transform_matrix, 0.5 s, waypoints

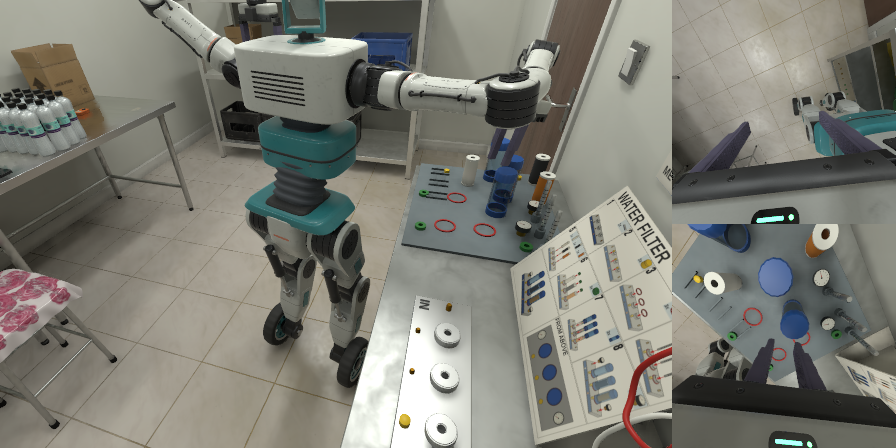R 220 -517 193, -17 10 -98, -52 -85 0, 36. L 223 299 377, 0 0 -100, 0 -100 0, 128. Base. Camera -762 -616 633, 67 44 -59, 53 -85 -3
right matrix: 0.837 -0.520 -0.168 0.220 -0.509 -0.854 0.105 -0.517 -0.198 -0.002 -0.980 0.193; gripper: 0.036
left matrix: 1.000 0.001 0.001 0.223 0.001 -1.000 -0.001 0.299 0.001 0.001 -1.000 0.377; gripper: 0.128
base: 0.000 0.000 0.000

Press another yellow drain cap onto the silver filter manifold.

right matrix: 0.498 -0.866 -0.033 0.396 -0.865 -0.499 0.048 -0.557 -0.058 0.005 -0.998 0.206
left matrix: 1.000 0.001 0.001 0.223 0.001 -1.000 0.000 0.298 0.001 0.000 -1.000 0.377
